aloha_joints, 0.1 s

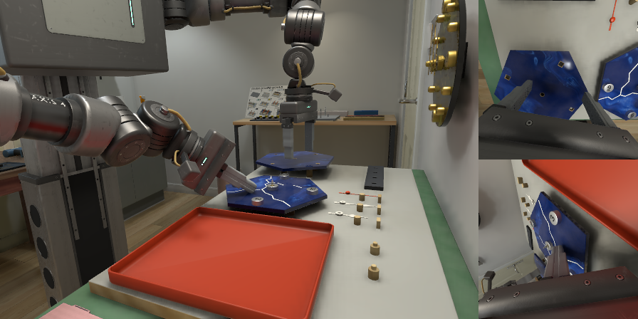R joints 54 18 -109 112 9 -54 -23, 429 75 55, 52 61 -60, -39 -45 -80, 0. L joints 95 42 -124 116 -60 -9 -23, 435 301 84, 0 -1 -100, -6 -100 1, 97. Torso joints 840. Base. Camera 737 -382 234, -57 79 -22, 82 57 -5
[1.661, 0.733, -2.165, 2.026, -1.048, -0.163, -0.402, 0.88, 0.951, 0.317, -1.899, 1.947, 0.155, -0.946, -0.409, 0.00, 0.840, 0.000, 0.000, 0.000]

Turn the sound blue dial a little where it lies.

[1.636, 0.833, -2.168, 2.066, -1.052, -0.203, -0.499, 0.91, 0.949, 0.310, -1.895, 1.919, 0.110, -0.933, -0.377, 0.00, 0.839, 0.000, 0.000, 0.000]
